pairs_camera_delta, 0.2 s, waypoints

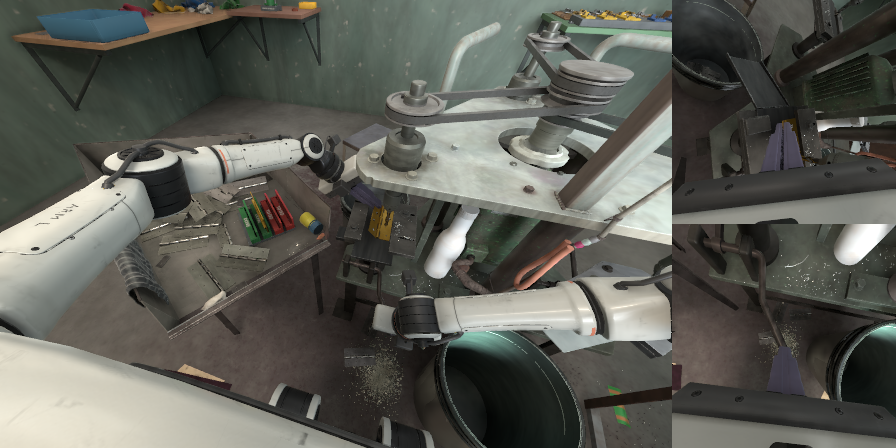R 152 274 611, 7 48 88, 97 19 -18, 0. L 115 -58 685, 70 42 58, 71 -31 -63, 1. Head 15 48. Camera 1080, 0 -67 -74

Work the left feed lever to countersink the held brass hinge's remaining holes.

R: position x=+0 y=+0 z=+2 rotation rx=+0.2 ry=-0.1 rz=+0.2 | L: position x=+0 y=+0 z=+0 rotation rx=-0.1 ry=-0.1 rz=+0.0 grip=-1
